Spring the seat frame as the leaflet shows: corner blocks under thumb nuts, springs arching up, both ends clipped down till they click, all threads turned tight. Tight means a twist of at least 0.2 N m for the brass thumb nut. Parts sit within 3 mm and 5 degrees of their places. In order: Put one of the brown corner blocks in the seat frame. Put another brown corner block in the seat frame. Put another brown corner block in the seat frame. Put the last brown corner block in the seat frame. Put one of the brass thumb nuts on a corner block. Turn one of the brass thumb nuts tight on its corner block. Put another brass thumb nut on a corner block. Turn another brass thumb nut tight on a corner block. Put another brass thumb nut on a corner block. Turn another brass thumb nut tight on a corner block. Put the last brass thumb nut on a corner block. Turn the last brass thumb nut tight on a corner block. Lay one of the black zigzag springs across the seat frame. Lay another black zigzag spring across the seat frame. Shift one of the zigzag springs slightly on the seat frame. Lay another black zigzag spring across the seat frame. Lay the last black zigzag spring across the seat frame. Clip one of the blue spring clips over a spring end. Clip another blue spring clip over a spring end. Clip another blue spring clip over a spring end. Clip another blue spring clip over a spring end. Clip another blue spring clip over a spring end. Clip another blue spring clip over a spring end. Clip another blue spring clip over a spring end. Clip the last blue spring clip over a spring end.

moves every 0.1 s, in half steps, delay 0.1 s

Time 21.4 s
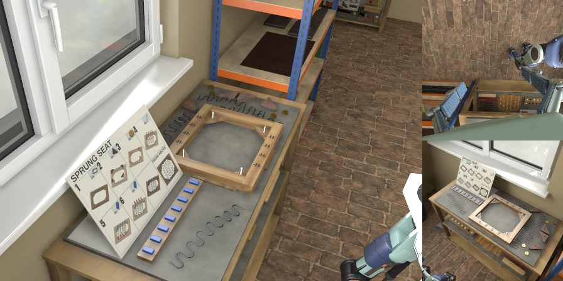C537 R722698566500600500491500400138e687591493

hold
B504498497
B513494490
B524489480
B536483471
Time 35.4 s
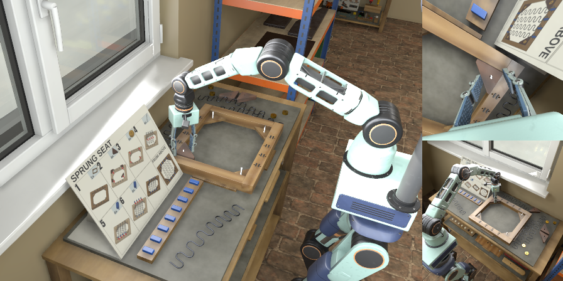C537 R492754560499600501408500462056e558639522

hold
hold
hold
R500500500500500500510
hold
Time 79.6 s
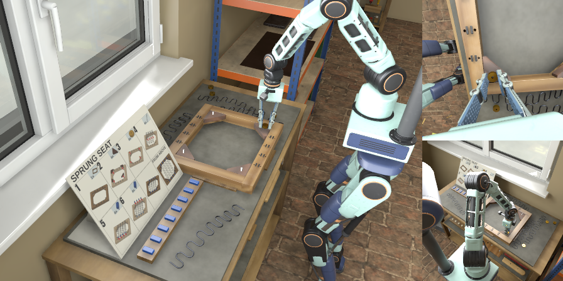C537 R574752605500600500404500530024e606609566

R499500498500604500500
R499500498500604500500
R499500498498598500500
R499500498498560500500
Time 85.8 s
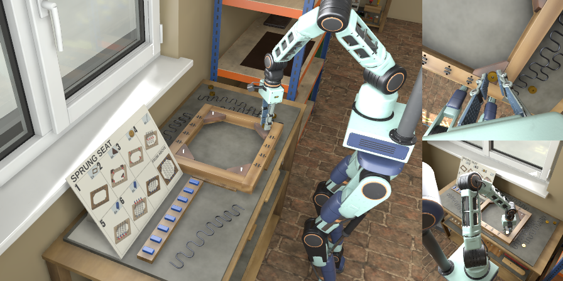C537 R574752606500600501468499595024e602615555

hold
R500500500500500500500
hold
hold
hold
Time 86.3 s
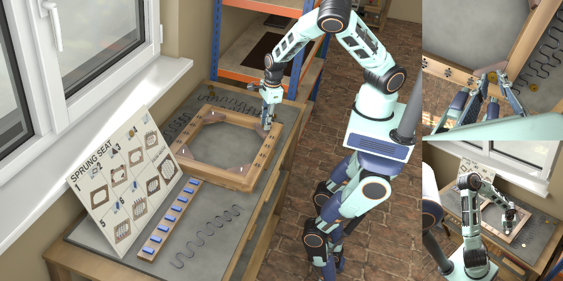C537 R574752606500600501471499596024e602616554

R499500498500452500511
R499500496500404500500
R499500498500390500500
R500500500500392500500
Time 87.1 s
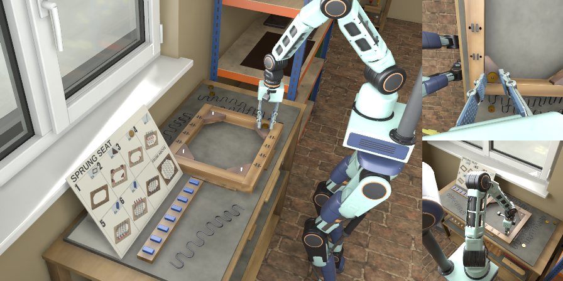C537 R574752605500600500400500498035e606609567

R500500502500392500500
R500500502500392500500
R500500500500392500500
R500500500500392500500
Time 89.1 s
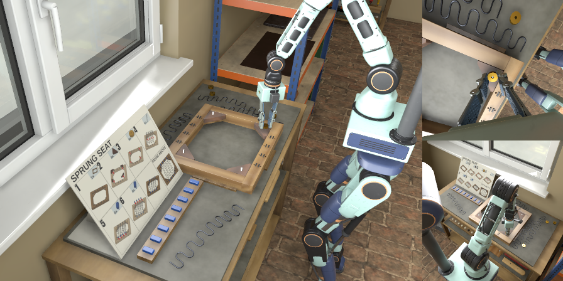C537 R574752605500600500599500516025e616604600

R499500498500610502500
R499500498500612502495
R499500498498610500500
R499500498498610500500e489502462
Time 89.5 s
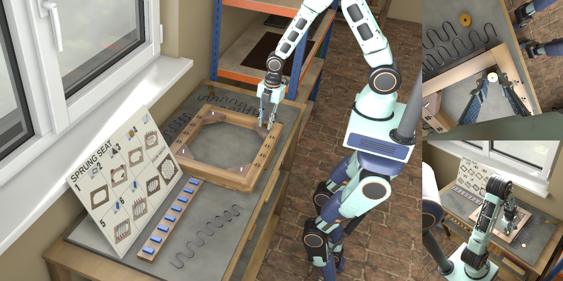C537 R574752605500600500571500429024e613604592

R499500498500608502500
R497500497500608500500
R497500497498608500500
R497500497500608502500
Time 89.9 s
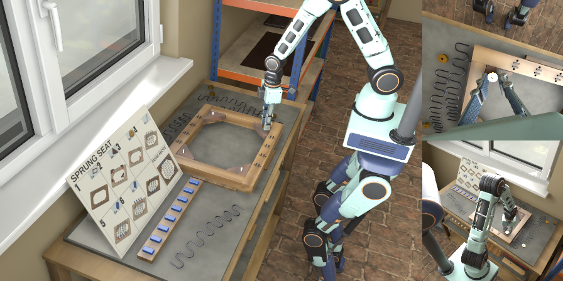C537 R574752605500600500495500400024e611605583

R497500497500608502500
R497500497498608500500
R497500497498608500500e486510459
R497500497500610502500
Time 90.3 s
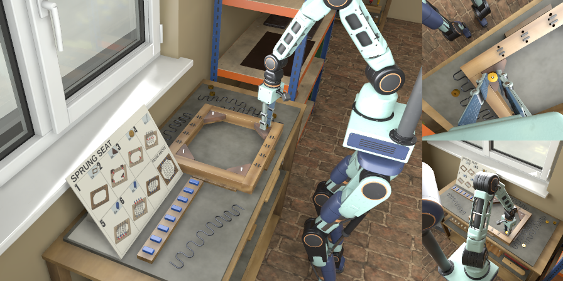C537 R574752605500600500430500429024e609606578

R497500497500608502500
R497500497500610500500
R497500497498610500500
R497500497498608500500e488518458
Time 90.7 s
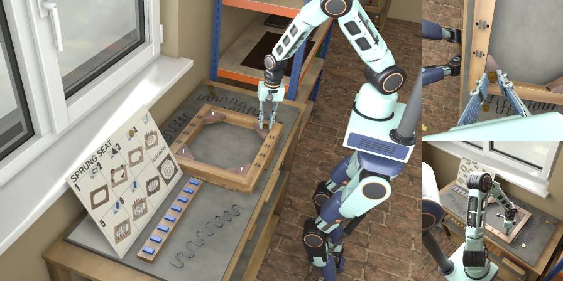C537 R574752605500600500401500515024e605609567

R497500497500608500500
R499500498500608500500
R499500498500608500500
R499500498498604500500e488524458
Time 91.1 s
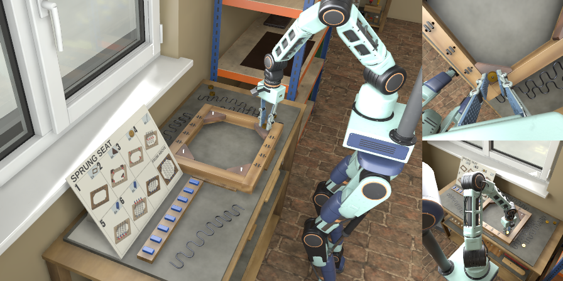C537 R574752605500600500436500577024e604613560

R499500498500562500500
R499500496500520500500
hold
hold
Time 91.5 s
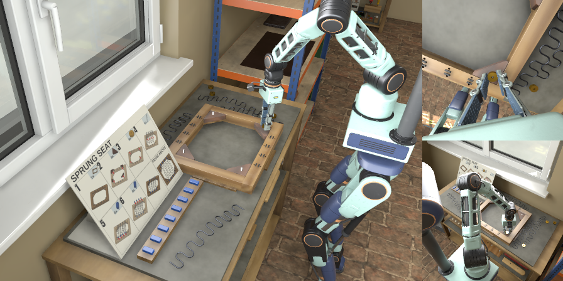C537 R574752605500600500470500596024e602616554

R500500500500500500500
hold
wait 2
R499500498500452500511
R499500498500406500500
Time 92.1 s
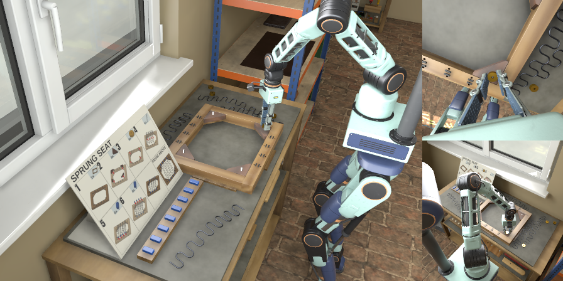C537 R574752605500600501466499594025e602616554

R500500498500392502500
R500500500500390502500
R500500500500390500500
R500500500502392500500
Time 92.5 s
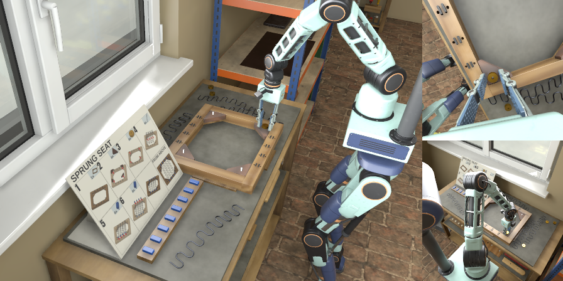C537 R574753605499600500408499539036e605611563

R500498500502390500500e510486534
R501498502500392500500
R502500500500392500500
R500500502500390500500
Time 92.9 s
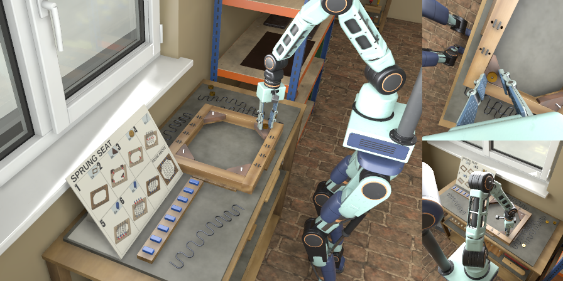C537 R574752605500600500409500458036e607608571

R500500500502392500500
R500500500502392500500
R502500500500390500500
R500500502500392500500
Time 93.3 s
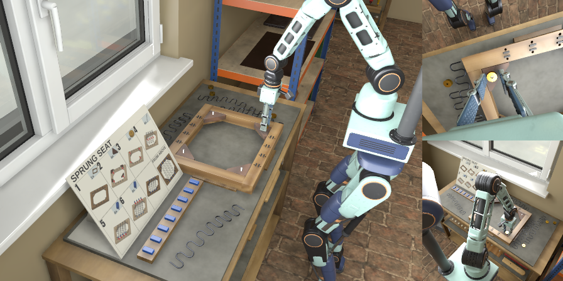C537 R574752605499600500472500404035e610605580

R500500500500394498500
R500500500502392499500e510498525
R500500500500392500500
R502500500500390500500
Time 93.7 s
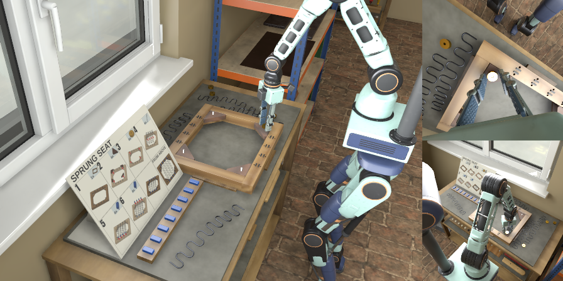C537 R574753605500600500552500414036e612604588

R500500502500392500500
R500500500500392500500
R500500500500390500500e509500529
R502500500500392500500
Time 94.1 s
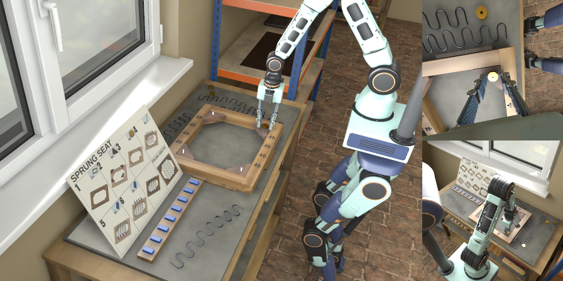C537 R574752605500600500598500481035e614604596

R500500500500392500500
R500500502500408500485
R500500502500486500500
R500500500500568500500
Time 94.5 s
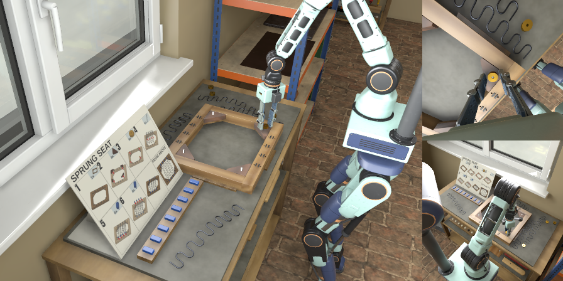C537 R574752605500600500587501549033e617605602

R500500498500604500500
R500500498500610500500
R499500498500610500500
R499500498500610500495
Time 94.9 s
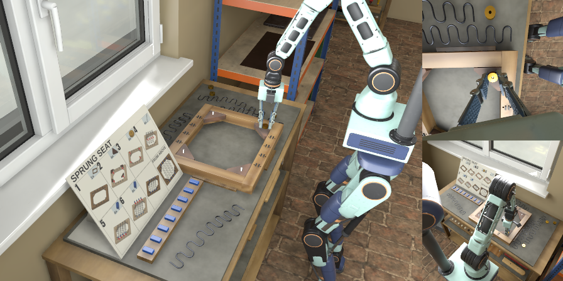C537 R574752605500600500597500474024e615604597

R499500498500608500500e488500460
R497500497500610502500
R497500497500610502500
R497500497500610502500
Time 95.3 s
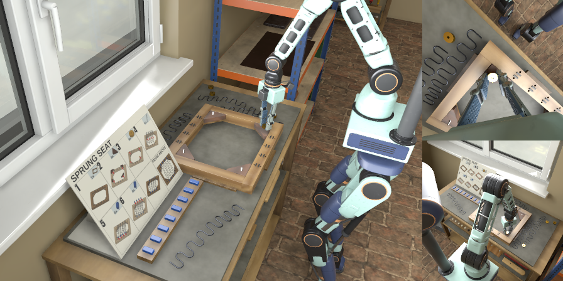C537 R574753605500600500546500411024e612604589

R497500497498610500500
R496500499498610500500
R496500499500608502500e488506460
R496500499500610502500
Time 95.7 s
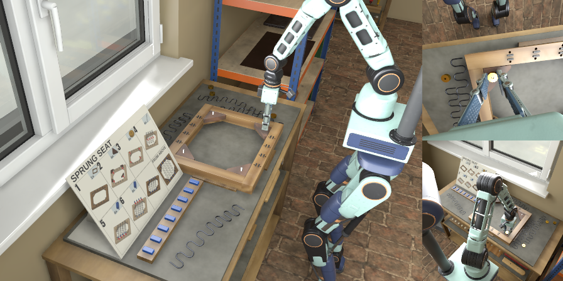C537 R575753605500600500456500410024e609606579

R496500499500610500500
R496500499500608500500
R496500499500608500500
R496500499500610500500
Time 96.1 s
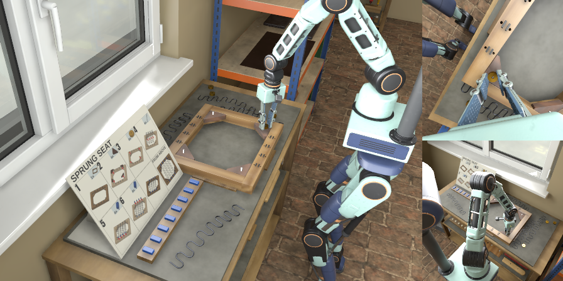C537 R574753605500600500407500464024e607607573

R496500499500608500500e489518456
R498500500500608500500
R498500500500608500500
R498500500500608500500
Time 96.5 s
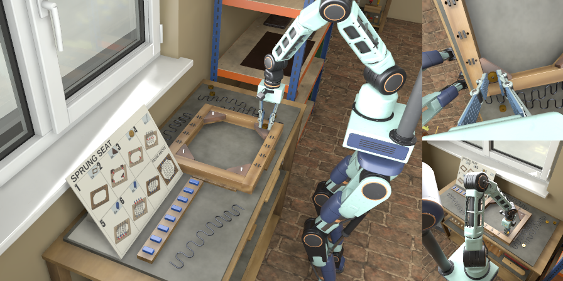C537 R574753605500600500415500553024e604612562

R499500498500610500500e487524455
R499500498498600500500
R499500498498562500500
R499500498500522500500
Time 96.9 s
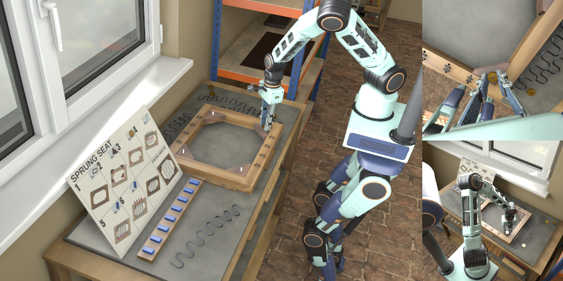C537 R574753605500600500469500595024e602616555

hold
R499500498500500500500
hold
R500500500
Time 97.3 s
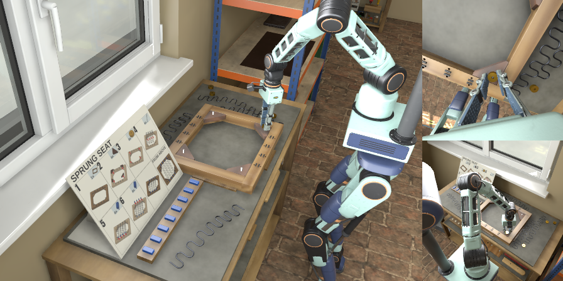C537 R574753605500600500471500596024e602616555

hold
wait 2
R500500498500452500511
R499500498500406500500
R499500498500392500500
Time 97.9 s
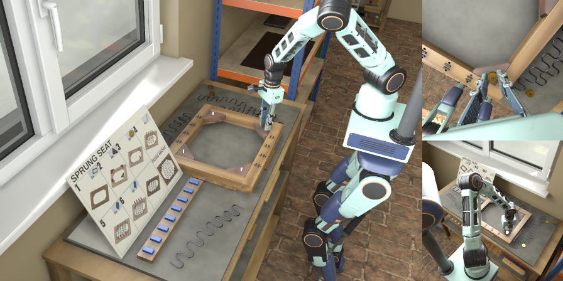C537 R574753605500600500448500586028e602615556

R500500500500390500500
R502500500500390500500
R500498502500390502500e511482536
R500498500501392502500
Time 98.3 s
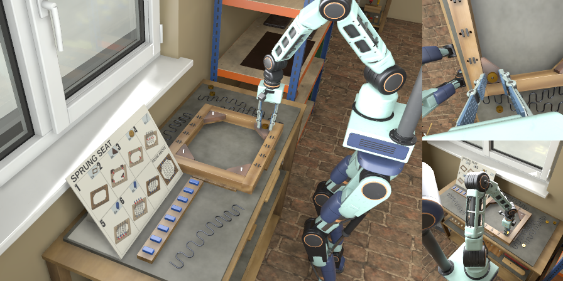C537 R574753605500600500402500519035e605610566

R502500500502390500500
R502500500500392498500
R500500502500392500500
R500500500500392500500
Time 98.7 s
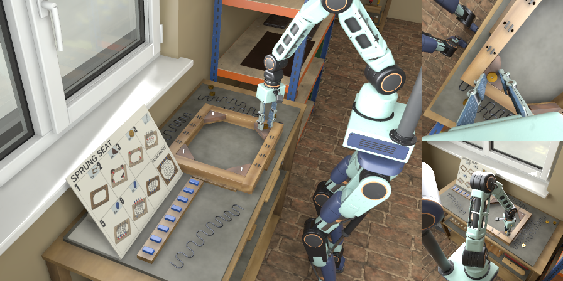C537 R574753605500600500420500440035e607607573

R502500500500390500500
R500500500500390500500
R500500502502390500500
R500500502502394500500
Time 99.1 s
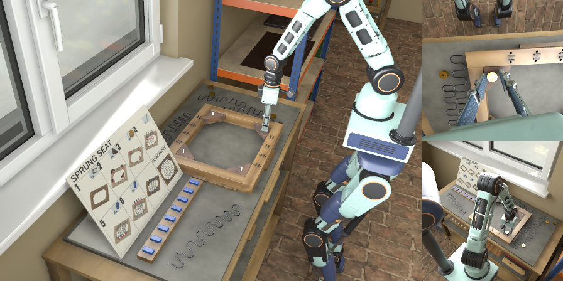C537 R574753605500600500492500400035e610605582

R500500500500392500500
R500500500500390500500
R500500500500392500500
R502500500500390500500
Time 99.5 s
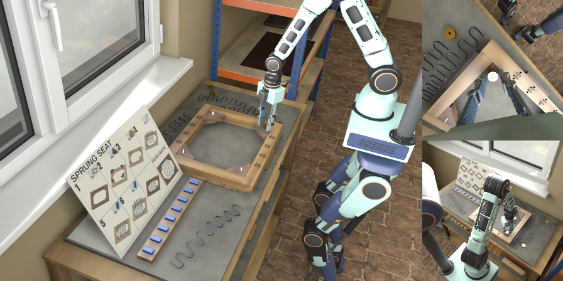C537 R574753605499600500576500435035e613604592

R501500502500392500500
R500500500502392500500e508500525
R500500500502392500500
R500500498500390498500
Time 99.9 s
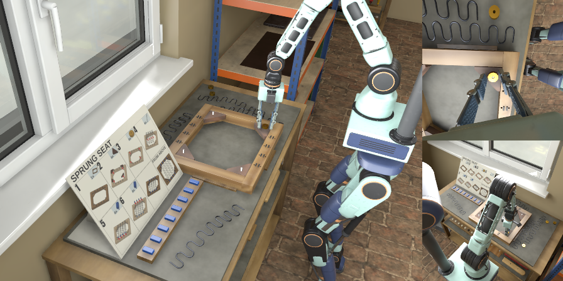C537 R574753605499600500600501502035e615604597

R501500502500406498485
R500500502500484500500
R500500498500568502500
R499500498500604502500
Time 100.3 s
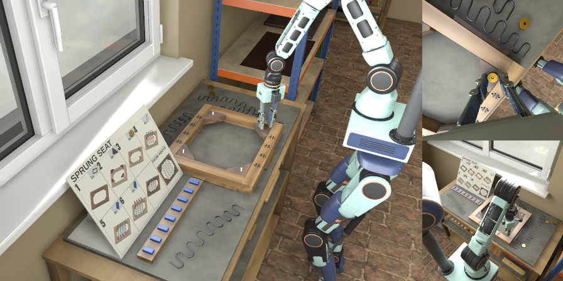C537 R574753605500600500593500536025e616605602

R500500498498610500500
R499500498498608500500e488498460
R499500498500610500495
R497500497500610500500
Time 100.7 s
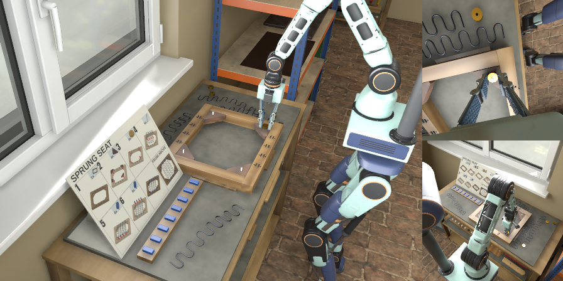C537 R574753605500600500589500455024e614604595

R497500497500608500500
R497500497500610500500
R497500497500610502500
R495500497500610502500
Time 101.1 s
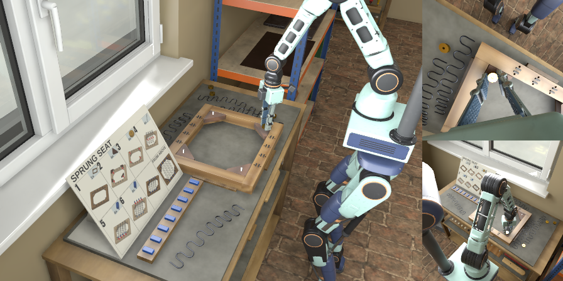C537 R575753605500600500516500401024e611605585

R494500499500608502500
R494500499498610501500
R494500499498608501500
R494500499500610502500e487510455
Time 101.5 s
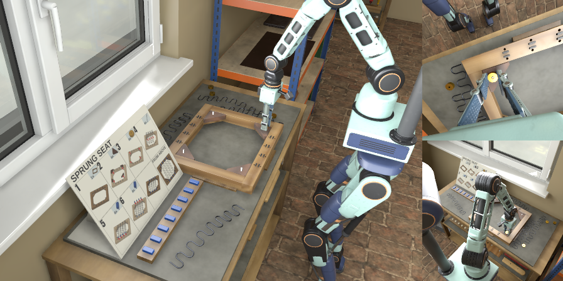C537 R575753605500600500446500416024e609606580

R496500499500608500500
R496500499500610500500
R496500499500612500500
R496500499500610500500
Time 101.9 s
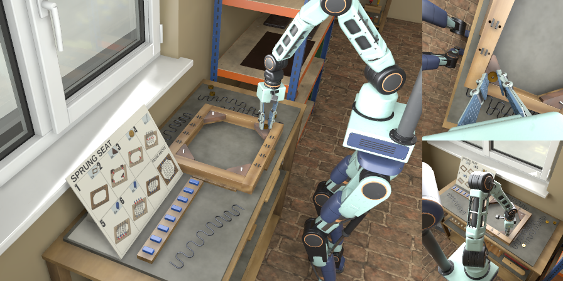C537 R574753605500600500400500494024e606609569

R496500499500610500500
R498500500500610500500
R498500500500608500500e489522456
R498500500498608500500
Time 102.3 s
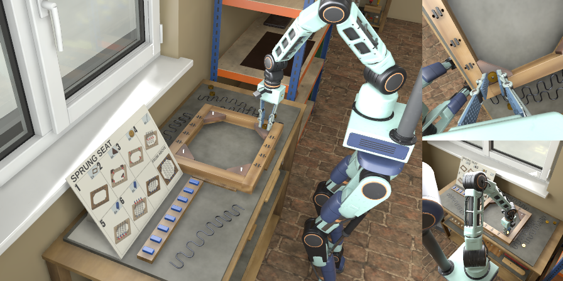C537 R574753605500600500422500563024e604611562

R499500498498600500500
R499500498500564500500
hold
R499500498500502500500
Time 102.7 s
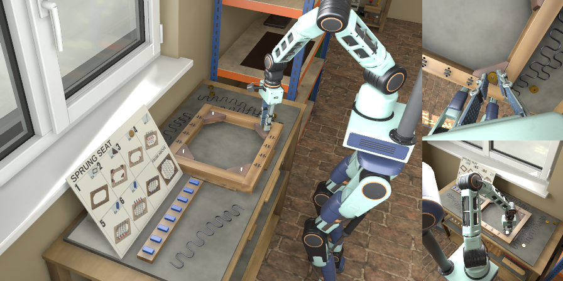C537 R574753605500600500470500595024e602616555

hold
R500500500500500500500
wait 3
R500500498500452500511
R499500498500406500500
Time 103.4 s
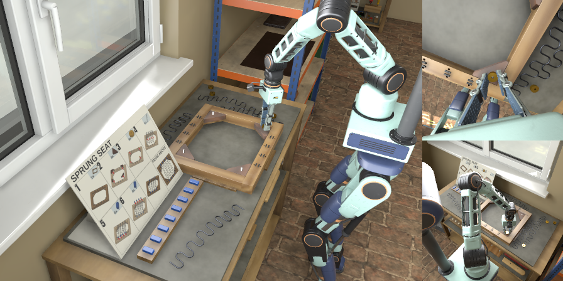C537 R574753605500600500471500596024e602616555

R500500498500392500500
R500500500502390500500
R500500500502390500500
R502500500500390500500
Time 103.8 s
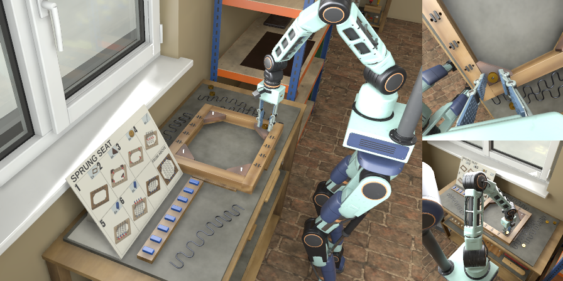C537 R574753605500600500413500549035e604611563

R501498502500392500500e511486538
R500498502500390500500
R500500500500392500500
R500500500500392500500
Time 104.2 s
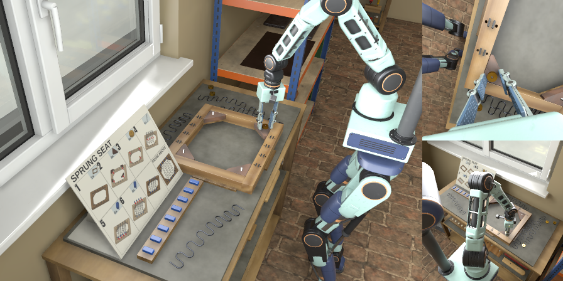C537 R574753605500600500405500467035e607608572

R502500500500390500500
R500500500500390500500
R500500500500392500500
R500500502502392500500
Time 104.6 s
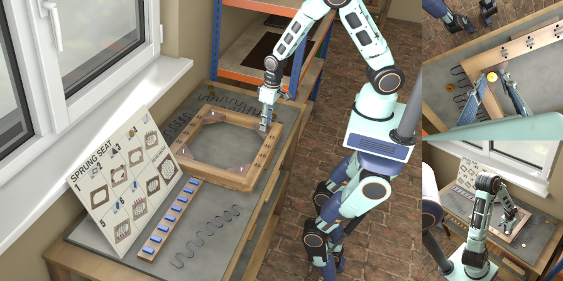C537 R574753605500600500461500408036e609605581

R500500500502392500500
R500500500500394500500
R500500500500392500500e509498529
R501500502500392500500
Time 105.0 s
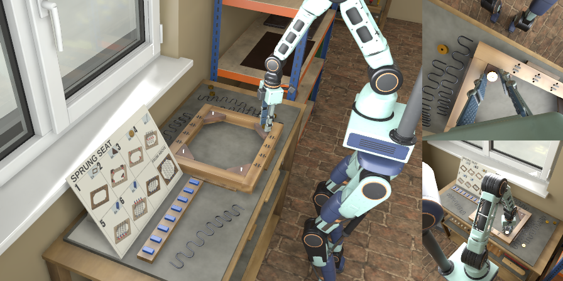C537 R574753605500600500542500409036e612604589

R502500500500392498500
R500500502500398500500
R500500500500438500500
hold
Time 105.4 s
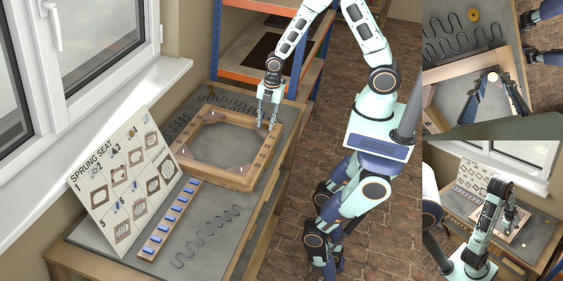C537 R574753605500600500595500467035e614604596

R500500498500498500500
hold
R500500502500508500480
R500500500500542500500
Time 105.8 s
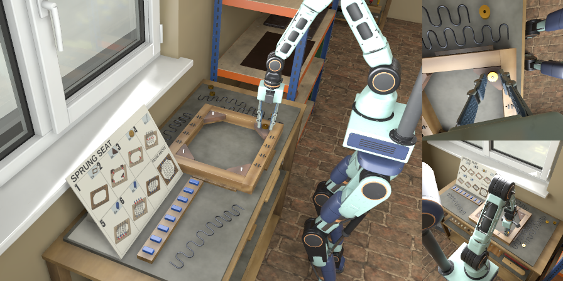C537 R574753605500600500597500477036e614604596

R500500498500580500500
R500500498500596500500
R498500500500600500500
R498500500500600500500
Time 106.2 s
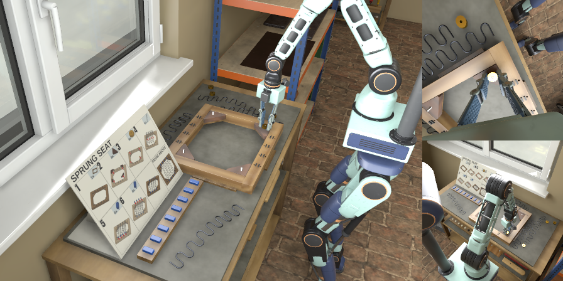C537 R574753605500600500574500433024e613604592

R498500500500600500500
R498500500500596502500e489502464
R498500500500598502500
R498500500500598500500
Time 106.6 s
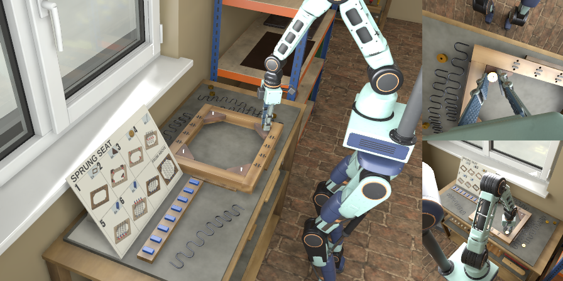C537 R574753605500600500507500400024e610605585

R499500498498600500500
R499500498498596500500
R499500498500594500500
R497500497500582500500
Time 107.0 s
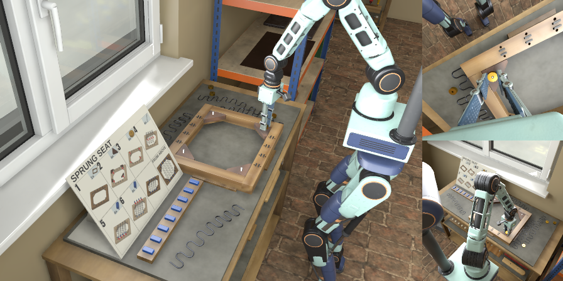C537 R574753605500600500437500423024e608606578

R497500497500570502500
R497500497500564502500
R497500497498558501500
R497500497498544500500
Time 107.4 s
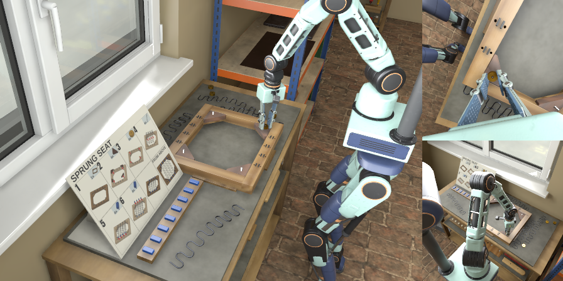C537 R574753605500600500404500474024e606608571

R500500500500500500500
hold
hold
hold
